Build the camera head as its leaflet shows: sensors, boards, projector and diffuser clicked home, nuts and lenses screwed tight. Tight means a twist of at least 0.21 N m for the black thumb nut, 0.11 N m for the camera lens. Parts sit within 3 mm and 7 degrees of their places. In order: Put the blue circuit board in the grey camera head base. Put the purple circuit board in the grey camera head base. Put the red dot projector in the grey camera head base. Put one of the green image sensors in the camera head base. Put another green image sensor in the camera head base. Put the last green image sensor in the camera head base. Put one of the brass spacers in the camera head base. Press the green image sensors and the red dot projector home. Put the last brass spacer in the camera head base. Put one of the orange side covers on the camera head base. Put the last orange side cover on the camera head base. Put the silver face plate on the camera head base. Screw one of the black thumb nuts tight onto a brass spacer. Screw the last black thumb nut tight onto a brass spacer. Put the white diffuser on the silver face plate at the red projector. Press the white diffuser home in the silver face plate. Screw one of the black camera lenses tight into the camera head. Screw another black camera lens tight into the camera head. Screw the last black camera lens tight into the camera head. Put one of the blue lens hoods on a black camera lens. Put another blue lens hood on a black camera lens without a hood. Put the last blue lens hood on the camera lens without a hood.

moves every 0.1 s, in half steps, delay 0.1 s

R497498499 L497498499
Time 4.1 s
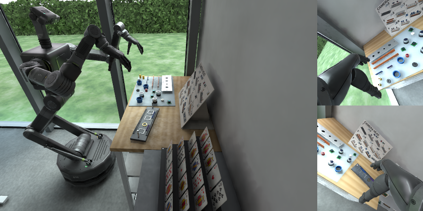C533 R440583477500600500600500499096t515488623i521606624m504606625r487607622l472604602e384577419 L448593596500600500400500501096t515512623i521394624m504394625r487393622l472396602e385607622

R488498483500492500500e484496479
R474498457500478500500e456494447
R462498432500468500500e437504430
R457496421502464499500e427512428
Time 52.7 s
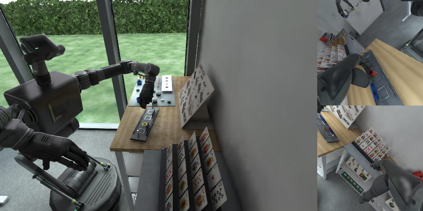C533 R423604331501600500599499515096t515488623i521606624m504606625r487607622l472604602e349608301 L474637455496600500537502593012t515466624i523439625m506441625r490457556l478458551e442603534

L502542413499536498500e551512415
L502552442499524498500
L500552471499512498500
L499534494500504500500
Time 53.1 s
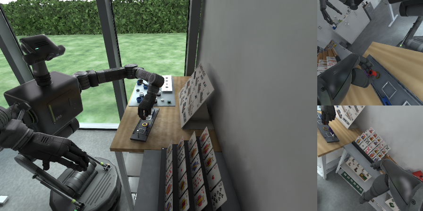C533 R423604330501600500599499515096t515488623i521606624m504606625r487607622l472604602e349608301 L474646440496600501555502583011t515466624i524439625m506441625r490457556l478458551e450606521

hold
hold
L498498501
hold
hold
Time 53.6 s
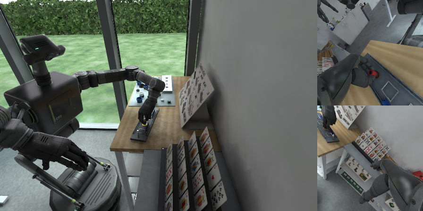C533 R423604331501600500599499515096t515488623i521606624m504606625r487607622l472604602e349608301 L474650439496600501556502583011t515466624i524439625m506441625r490457556l478458551e450607521

hold
L498496505
hold
L497498503
hold
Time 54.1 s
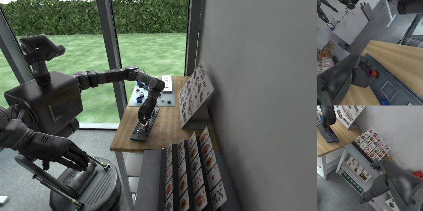C533 R423604331501600500599499515096t515488623i521606624m504606625r487607622l472604602e349608301 L474649440496600501556502583011t515466624i524439625m506441625r490457556l478458551e450607521

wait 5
L497502499
L497508497497500499500i497511496m500510495
L497510497
L498508501
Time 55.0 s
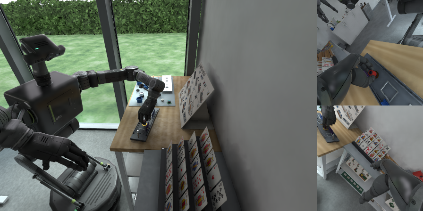C533 R423604331501600500599499515096t515488623i521606624m504606625r487607622l472604602e349608301 L474651439496600500556502583011t515466624i524439625m506441625r490457556l478458551e449608521

L498506501
L498506501
L498508501
L498508501
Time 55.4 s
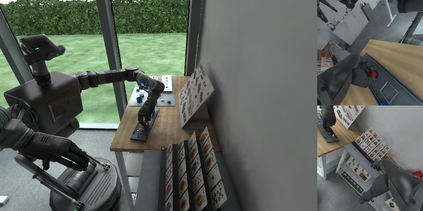C533 R423604331501600500599499515096t515488623i521606624m504606625r487607622l472604602e349608301 L474652439496600499556502583011t515466624i523439625m506441625r490457556l478458551e449609521

hold
hold
hold
L499500498
hold
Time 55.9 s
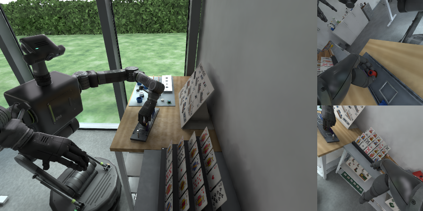C533 R423603331501600500599499515096t515488623i521606624m504606625r487607622l472604602e349608301 L474653439496600500556502583011t515467624i523439625m506442625r490457556l478458551e449609521

hold
L498500496
L500500496
hold
L502500499
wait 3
L501500502
L499500503
L497500503
hold
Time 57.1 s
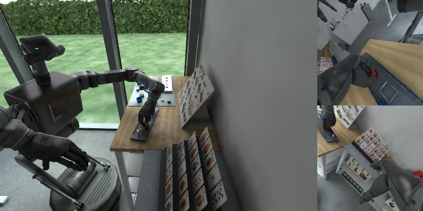C533 R423604331501600500599499515096t515488623i521606624m504606625r487607622l472604602e349608301 L474653439496600499556503583011t516466624i523439625m506441625r490457556l478458551e449609521

hold
L496500502
L496500500
L495500498
L496500495
hold
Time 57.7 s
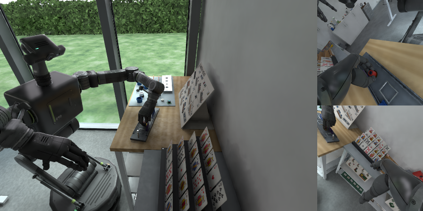C533 R423603331501600500599499515096t515488623i521606624m504606625r487607622l472604602e349608301 L474653439497600499556502583011t515467624i523439625m506442625r490457556l478458551e449609521

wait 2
L497492497t500480493i499509497m500508497
L497486497
L497480497
L497476497
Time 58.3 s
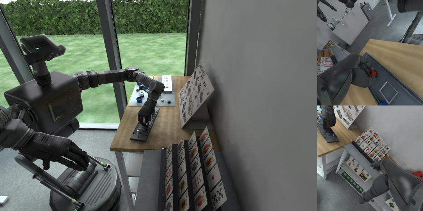C533 R423604331501600500599499515096t515488623i521606624m504606625r487607622l472604602e349608301 L474653439496600500556502583012t515467624i524439625m506442625r490457556l478458551e449609521

hold
L498494501
hold
hold
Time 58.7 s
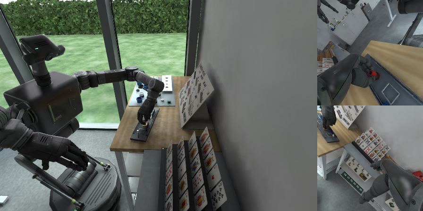C533 R423603331501600500599499515096t515488623i521606624m504606625r487607622l472604602e349608301 L473650439496600499556502583011t514467624i524439625m506441625r490457556l478458551e450608521

hold
hold
hold
Lt502480493m500509495
hold
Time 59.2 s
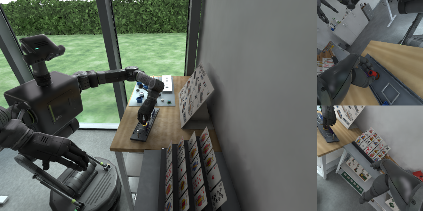C533 R423604331501600500599499515096t515488623i521606624m504606625r487607622l472604602e349608301 L473650439496600499556502583011t514466624i524439625m506441625r490457556l478458551e450608521

hold
L499502503504500494500
L499506503506500489500e499488503
L499508503504500489500
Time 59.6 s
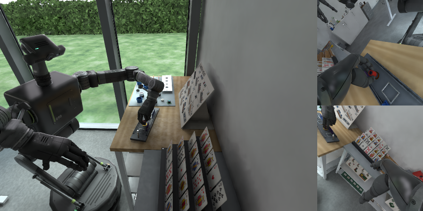C533 R423604331501600500599499515096t515488623i521606624m504606625r487607622l472604602e349608301 L474651439500600502556499583011t514466624i524439625m507441625r490457556l478458551e449607521

L499508503
L498508501
L498506501
L498506501t503480493i498510496m499510495
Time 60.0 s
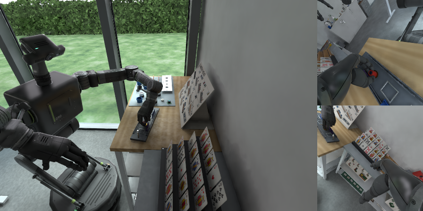C533 R423604331501600500599499515096t515488623i521606624m504606625r487607622l472604602e349608301 L474652439502600502556497583011t514466624i524439625m507441625r490457556l478458551e449607521

L498506501
L498506501
hold
hold
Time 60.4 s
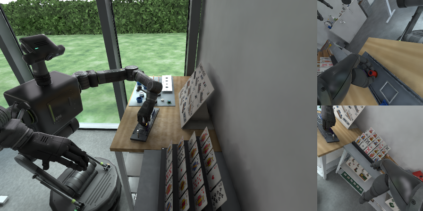C533 R423603331501600500599499515096t515488623i521606624m504606625r487607622l472604602e349608301 L474653439502600502556497583011t514467624i524440624m507441625r490457556l478458551e449607522

L502502499
L504500498
L504500500
hold
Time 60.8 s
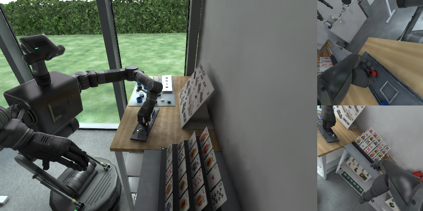C533 R423604331501600500599499515096t515488623i521606624m504606625r487607622l472604602e349608301 L474653439502600502556497583011t515467624i524439624m507442624r490457556l478458551e449607521

L503500501
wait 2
L501500502
L499500503
L496500502
hold
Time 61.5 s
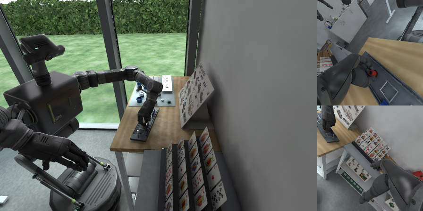C533 R423604331501600500599499515096t515488623i521606624m504606625r487607622l472604602e349608301 L474653439502600502556497583011t515467624i524439624m506442624r490457556l478458551e449607522

Lt503480493m499509496
L496500502
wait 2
L497500497
hold
L498500496
L500500496
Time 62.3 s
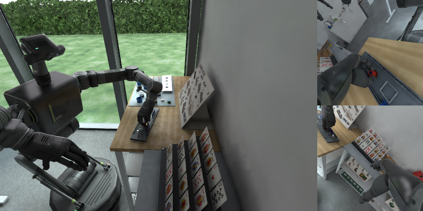C533 R423603331501600500599499515096t515488623i521606624m504606625r487607622l472604602e349608301 L474653439502600502556497583011t515467624i524440624m506442624r490457556l478458551e449607522

L500500496
L500500496
hold
Lt504479492m500507497
hold
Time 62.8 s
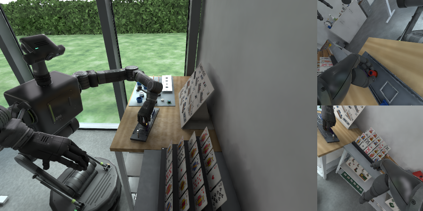C533 R423603331501600500599499515096t515488623i521606624m504606625r487607622l472604602e349608301 L474653439502600502556497583011t516467624i524440624m506443624r490457556l478458551e449608521

L498496496
L498490496
L498484496
L498478496
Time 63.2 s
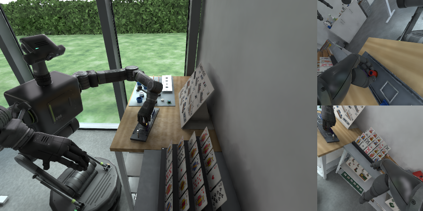C533 R423604331501600500599499515096t515488623i521606624m504606625r487607622l472604602e349608301 L474653439502600503556497583011t516467624i524439624m506443624r490457556l478458551e449607521

L498476496
hold
Lt501480493m500506497
hold
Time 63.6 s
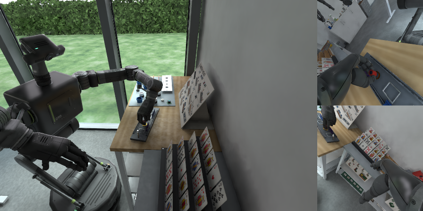C533 R423603331501600500599499515096t515488623i521606624m504606625r487607622l472604602e348608301 L474650438502600502556497583011t517466624i524438625m506443624r490457556l478458551e450606521

hold
hold
hold
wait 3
L499502503501500497500
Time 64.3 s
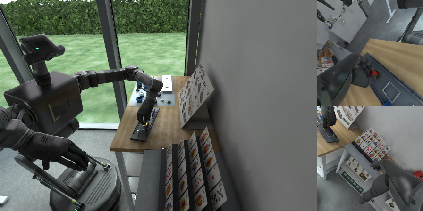C533 R423604331501600500599499515096t515488623i521606624m504606625r487607622l472604602e349608301 L474650438502600502556497583011t516466624i524438625m506443624r490457556l478458551e450606521

L500508504502500495500
L500510504500500496500
L499508503
L498506501
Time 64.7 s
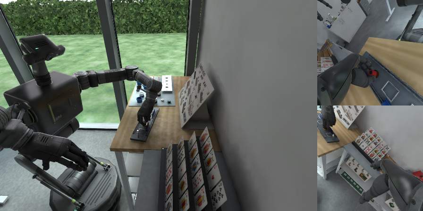C533 R423603331501600500599499515096t515488623i521606624m504606625r487607622l472604602e349608301 L474652439504600502556495583011t516466624i524438625m506443624r490457556l478458551e449607522

L498508501
L498510501
L500512500t500480492i497511496
L500510500
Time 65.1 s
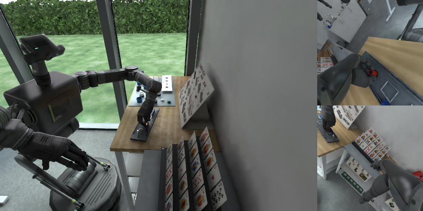C533 R423604331501600500599499515096t515488623i521606624m504606625r487607622l472604602e349608301 L474653439504600502556496583011t516466624i524438625m506443624r490457556l478458551e449608522

hold
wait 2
L501502497
L502500495
hold
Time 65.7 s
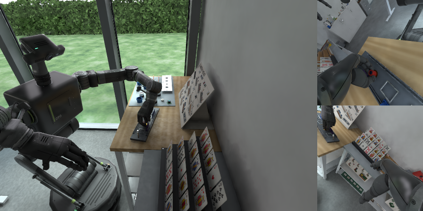C533 R423604331501600500599499515096t515488623i521606624m504606625r487607622l472604602e349608301 L474653439504600502556496583011t516467624i523439624m506443624r490457556l478458551e449608521

hold
Lt499480493m500505498
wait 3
L504500494
L505500496
L505500498499500498500
hold
hold
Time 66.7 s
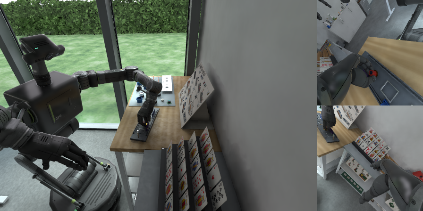C533 R423603331501600500599499515096t515488623i521606624m504606625r487607622l472604602e349608301 L474653439504600503556495582011t516467624i523439624m506443624r490457556l478458551e449608521

L504500498
L503500501t498479493
L500500500
hold
L497502499
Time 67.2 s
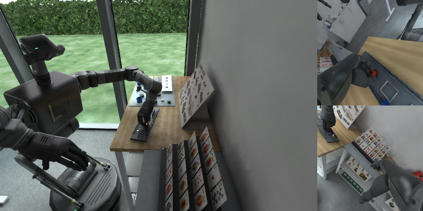C533 R423603331501600500599499515096t515488623i521606624m504606625r487607622l472604602e349608301 L474653439505600502556495583011t516466624i523438624m506443624r490457556l478458551e449608522

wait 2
L498502496
hold
L499502494
Lt497479492i499511497m500504499
L499500494
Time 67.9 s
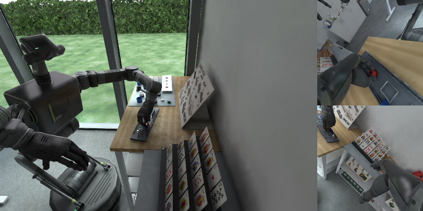C533 R423603331501600500599499515096t515488623i521606624m504606625r487607622l472604602e349608301 L474653439505600502556495583011t516467624i523439624m506443624r490457556l478458551e449608521

hold
L499502494
hold
hold
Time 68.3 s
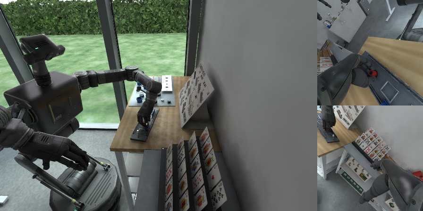C533 R423603331501600500599499515096t515488623i521606624m504606625r487607622l472604602e349608301 L474653439505600503556495583011t515467624i524439625m506444624r490457556l478458551e449608521

L499496494
L499488494
L499484494e503486497
L499478494
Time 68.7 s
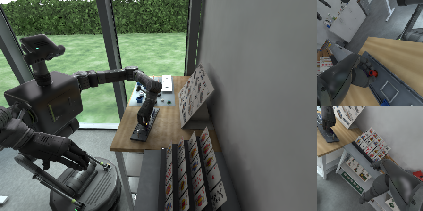C533 R423604331501600500599499515096t515488623i521606624m504606625r487607622l472604602e349608301 L474653439504600503556495583011t515467624i524439625m506443625r490457556l478458551e449607521

hold
Lt503479492i497513495m500505498
Lt508485495i497514495m500506497
Lt508489496i499508497
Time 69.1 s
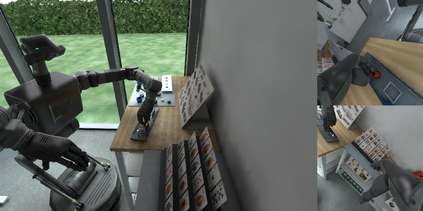C533 R423603330501600500599499515096t515488623i521606624m504606625r487607622l472604602e348608301 L474650437505600502556496583000t510454620i523445623m506445624r490457556l478458551e450606521

Lt507494498i500502499m499506497
Lt506498500i500499501m499504499r500501501l501501501
Lt505503502i500497502m500502500r500501502l501501502
Lr500501504l501502503
Li500499501m500503499
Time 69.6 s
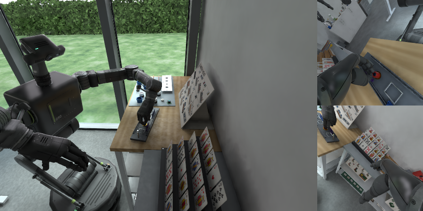C533 R423604330501600500599499515096t515488623i521606624m504606625r487607622l472604602e349608301 L474650437505600502556496583000t510455621i523444624m506444625r490458557l479459552e450606521

Lt505501501r500501503l500501502
Li500501500
Lm500504499l500500501
hold
Lt505500501
hold
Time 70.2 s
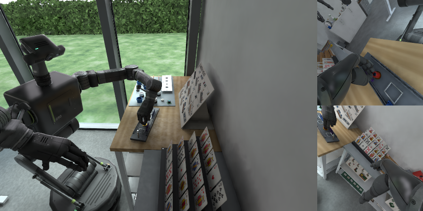C533 R423604330501600500599499515096t515488623i521606624m504606625r487607622l472604602e349608301 L474650437505600502556496583000t510455622i523444625m507445625r490459561l478460555e450606521

L499500507t505505501i500498500m500499499r500500502l501500501
L499498507t505514503i501491501m500491500l501501502
Lt505520503i501488501m500486500r500500502l501501503
L497498508t504518502i500490500r500500502
L494500511498500505500t502514500r500500502l500500502
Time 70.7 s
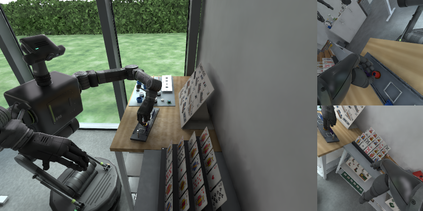C533 R423603331501600500599499515096t515488623i521606624m504606625r487607622l472604602e349608301 L474650438505600502556495583026t515473625i524432625m507432625r490459564l479461558e450605521

L494500516496500511500t500505500i500498500
L495504513t500501500r500501501
L496510506t500498500r500501501
L496510502
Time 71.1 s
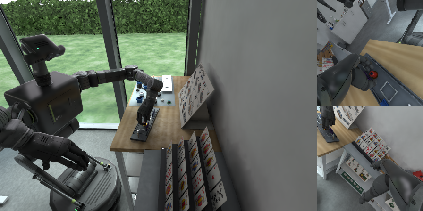C533 R423603331501600500599499515096t515488623i521606624m504606625r487607622l472604602e349608301 L473651440500600501556500583032t515477624i524430625m507430625r490460566l479461559e449607523

L498510501
hold
hold
hold
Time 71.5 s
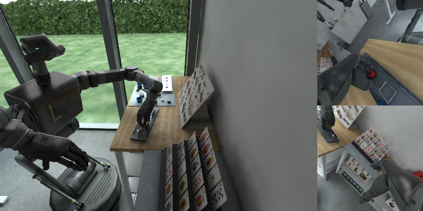C533 R423604331501600500599499515096t515488623i521606624m504606625r487607622l472604602e349608301 L473652440500600501556499583031t515476624i524430625m507430625r490460566l479461559e449608523

L499498498
L498496496498500501500
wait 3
Lt500496500i500505500m500505500
hold
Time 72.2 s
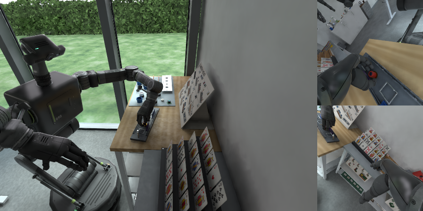C533 R423604331501600500599499515096t515488623i521606624m504606625r487607622l472604602e349608301 L473652439500600500556500583031t515476624i524431625m507431625r490460566l479461559e449608522

Lt500496500i500505500m500505500
Lt499496500i500505500m500505500
Li500505500m500505500
Lt500496500i500506500m500505500
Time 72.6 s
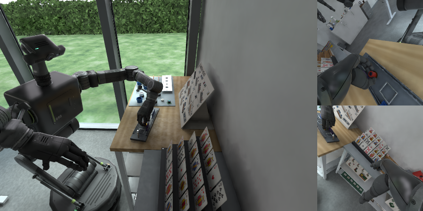C533 R423604331501600500599499515096t515488623i521606624m504606625r487607622l472604602e349608301 L473652439500600500556500583018t515471624i524438626m507438626r490460566l479461559e449608522

Lt500499500i500506500m500506500
Lt500501500i500506500m500500499
Lt500495499i499502499m499503498
Lt501485496i498505497m499506497r500500498l500500498
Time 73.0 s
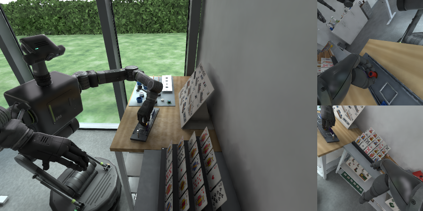C533 R423604331501600500599499515096t515488623i521606624m504606625r487607622l472604602e349608301 L473652439500600500556500583015t515471624i524443626m506440625r490460566l479461559e449608522

Lt502483495i498506497m499508497r500500497
Lr500500497l501500497
Li499508498m500508497r500500497
Lt501486496i499508497r500500497l501499497
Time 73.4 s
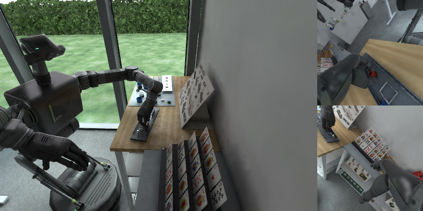C533 R423604331501600500599499515096t515488623i521606624m504606625r487607622l472604602e349608301 L473652439500600500556500583012t515468624i524442626m506441625r490460562l479461556e449608522

L500502500r500500497
L498504501
L498506501r500499497l500500498
L498508501t502483494l500500498
Lt502481493i498509497m499509496
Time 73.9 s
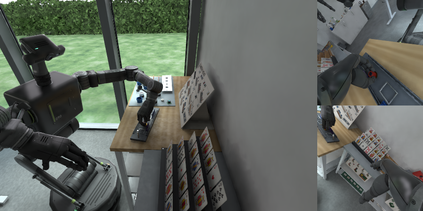C533 R423603331501600500599499515096t515488623i521606624m504606625r487607622l472604602e349608301 L473652439500600500556500583012t515469624i524443625m506441625r491459558l479460552e449608522

L498508501t502479493m499510496r499499498l500499499
hold
Li498510496r499499499l500499499
Lr500498499l500499499
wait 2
L498502501
L498498501
L498496501
L498496501
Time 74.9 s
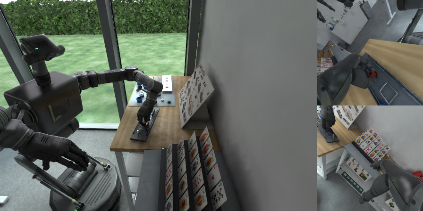C533 R423604331501600500599499515096t515488623i521606624m504606625r487607622l472604602e349608301 L473652439500600500556500583011t515469624i524443625m506442625r490457556l478458551e449608522

L498496501499500498500
Lt501485496i498506498m500506498
hold
hold
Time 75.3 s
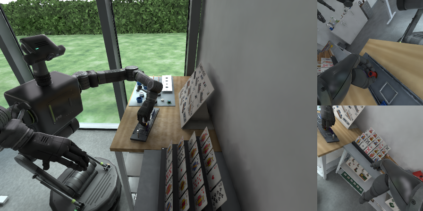C533 R423603331501600500599499515096t515488623i521606624m504606625r487607622l472604602e349608301 L473652439500600500556500583012t515469624i524443625m506441626r490457556l478458551e449608522

L500498500t500492498i499504499m500504499
L500500500t500500499i500501500m500501500
Lt500501500i500499500m500499500
L498496501t500501500
L498476501t500501500i500498500m500498500
L498452501t500502500i500497500m500497500
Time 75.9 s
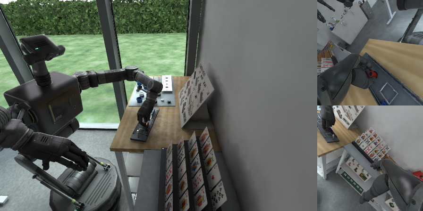C533 R423604331501600500599499515096t515488623i521606624m504606625r487607622l472604602e349608301 L473651439500600500556500583016t515471624i524441626m506439626r490457556l478458551e449608522

L498438501t500507499i500491499m500491499r500502504l500501503
L498442501t500505500i500492500r500501504e504472494
L499464503t500502500m500495500r500502507l501502506
L499486503
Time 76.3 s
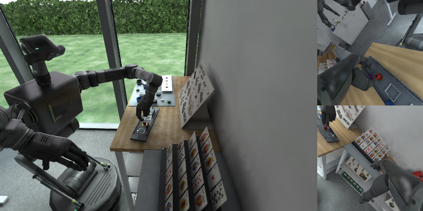C533 R423603331501600500599499515096t515488623i521606624m504606625r487607622l472604602e349608301 L473641439501600500556500583030t515476624i524432625m506431625r490459560l478460555e449603522

Lr500500503l500500503
Lr500500502l500500502
Lr500500502l500500502
Lt500501500i499497500m500501499
Lt500508502i498488502m500509494
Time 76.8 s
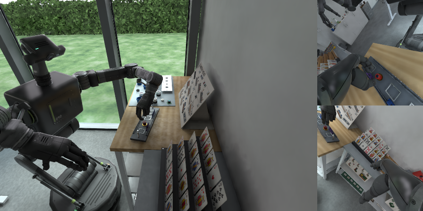C533 R423604331501600500599499515096t515488623i521606624m504606625r487607622l472604602e349608301 L473641439500600500556500583030t515476624i524431626m506431625r490459565l478460559e449603522

Lt500521502i497476502m499522477
Lt501529500i494470499m500523462
Lt500527497i493477496m499512462r500500501
Lm501504475
